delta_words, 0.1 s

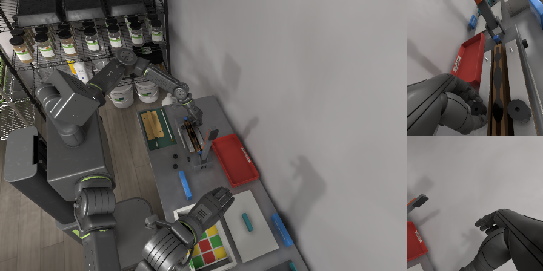R 65 635 243, 33 87 38, 57 -50 65, 81, tips 13 -10 103, 18 89 104, 3 90 105, -11 90 102, -24 88 86. L 21 1044 847, -1 100 1, -83 -2 56, 16, tips 12 -26 104, 20 -54 105, 5 -55 105, -8 -33 50, -18 -33 45. Base. Camera 1978, 5 80 59, 100 -7 0

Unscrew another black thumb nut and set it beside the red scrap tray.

R right 2 tipaway 0 L left 1 down 1 near 2 ccw 23 close 15t503478492i497512496m500510496r500499499l500499499 B500500500
